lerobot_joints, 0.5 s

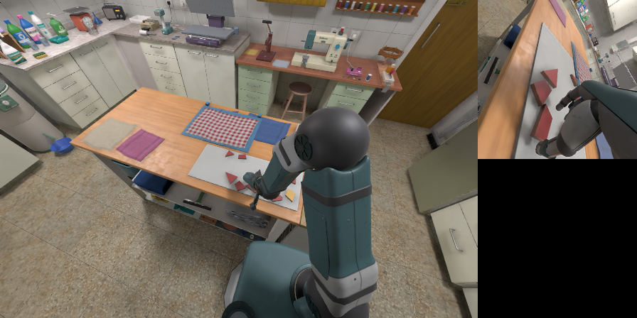R joints -38 31 139 -31 -26, 402 263 40, 26 -14 -96, 52 85 2, 42, tips 15 7 125, 15 86 125, 6 43 74. Torso joints 709. Base. Head 19 53. Camera 10 198 772, 57 20 -80, 33 -94 0
{"j1.pos": -37.7, "j2.pos": 31.0, "j3.pos": 139.1, "j4.pos": -31.5, "j5.pos": -26.5, "grip.pos": 44, "thumb_x.pos": 15.2, "thumb_y.pos": 7.4, "thumb_z.pos": 124.6, "index_x.pos": 15.4, "index_y.pos": 85.8, "index_z.pos": 125.5, "middle_x.pos": 6.4, "middle_y.pos": 43.4, "middle_z.pos": 74.2, "t1.pos": 708.5, "forward.pos": 0.0, "left.pos": 0.0, "turn_left.pos": 0.0, "pan.pos": 19.3, "tilt.pos": 53.1}

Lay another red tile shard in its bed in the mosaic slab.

{"j1.pos": -37.7, "j2.pos": 34.1, "j3.pos": 138.4, "j4.pos": -33.9, "j5.pos": -26.1, "grip.pos": 36, "thumb_x.pos": 15.2, "thumb_y.pos": 11.4, "thumb_z.pos": 124.7, "index_x.pos": 15.4, "index_y.pos": 79.8, "index_z.pos": 125.5, "middle_x.pos": 6.4, "middle_y.pos": 43.4, "middle_z.pos": 74.3, "t1.pos": 708.5, "forward.pos": -0.1, "left.pos": 0.0, "turn_left.pos": 0.0, "pan.pos": 19.3, "tilt.pos": 53.1}
